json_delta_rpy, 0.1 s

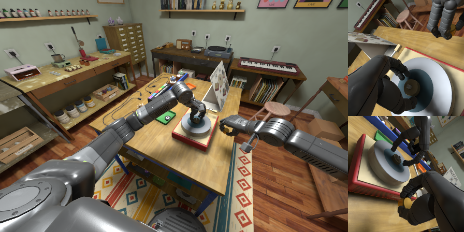R 502 -87 126, 32 9 -94, 53 81 26, 18, tips 15 31 124, 24 62 125, 7 68 126, -10 43 56, -22 41 51. L 542 71 128, 0 1 -100, -81 58 0, 45, tips 15 -17 124, 24 -77 125, 6 -77 125, -10 -40 66, -21 -39 60. Base. Camera 58 28 578, 69 25 -68, 34 -94 0

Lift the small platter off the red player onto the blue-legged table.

{"right": {"grip": 0.03}, "left": {"position": {"x": -0.1, "y": 0.1, "z": -2.2}}}
